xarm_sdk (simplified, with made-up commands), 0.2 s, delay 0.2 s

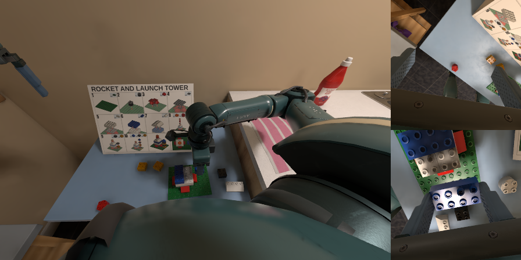R 301 -170 897, 0 0 -100, 91 -42 0, 62. L 559 208 1141, 0 1 -100, 0 -100 -1, 110. Base. Head -30 46. Camera 99 -40 1310, 60 -35 -72, -50 -87 0
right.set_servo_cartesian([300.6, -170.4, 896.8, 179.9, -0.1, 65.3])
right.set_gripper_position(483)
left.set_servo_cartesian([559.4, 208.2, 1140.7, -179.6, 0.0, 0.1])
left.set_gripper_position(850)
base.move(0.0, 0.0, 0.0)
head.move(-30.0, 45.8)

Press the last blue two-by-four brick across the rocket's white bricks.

right.set_servo_cartesian([298.8, -130.9, 884.2, 179.9, -0.1, 66.8])
right.set_gripper_position(401)
left.set_servo_cartesian([559.4, 208.1, 1140.3, -179.6, 0.0, 0.1])
